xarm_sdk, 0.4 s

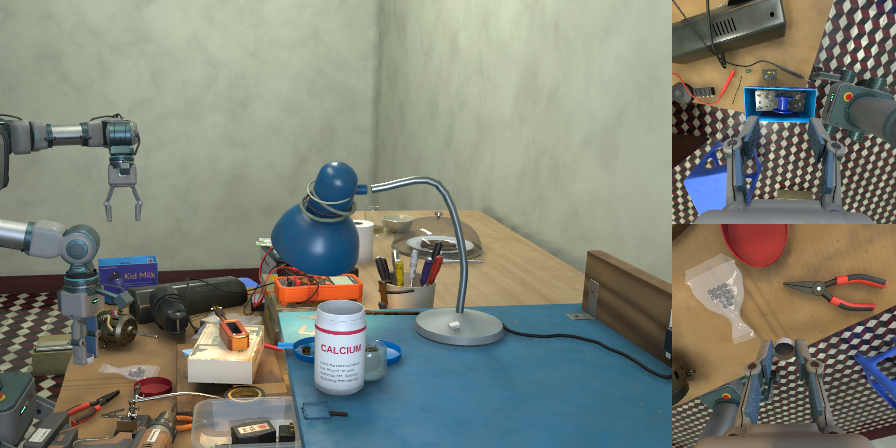R 456 -579 734, 1 -1 -100, -38 -93 1, 27. L 442 3 878, 3 -23 -97, -98 -19 1, 59. Base. Camera 772 -2019 1323, 11 97 -22, 99 -11 2
right.set_servo_cartesian([455.7, -579.5, 734.4, 179.7, -0.5, -22.1])
right.set_gripper_position(240)
left.set_servo_cartesian([442.3, 3.4, 877.6, 179.4, -13.7, -79.1])
left.set_gripper_position(526)
base.move(0.0, 0.0, 0.0)

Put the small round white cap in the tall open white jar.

right.set_servo_cartesian([500.2, -563.8, 813.6, 179.2, -4.7, -23.6])
right.set_gripper_position(172)
left.set_servo_cartesian([442.5, 3.5, 877.4, 179.4, -13.7, -79.1])
